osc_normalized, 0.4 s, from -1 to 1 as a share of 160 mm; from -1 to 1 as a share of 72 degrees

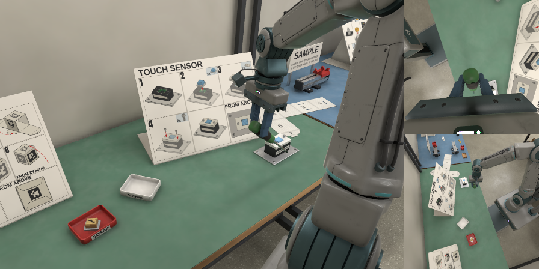R 346 -299 189, 2 7 -100, 93 -37 -1, 33. Base. Camera 29 373 636, 50 -67 -54, -79 -61 2

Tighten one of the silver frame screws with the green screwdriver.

[-0.018, -0.224, 0.060, 0.308, -0.126, -0.001, 0.52, 0.000, 0.000, 0.000]
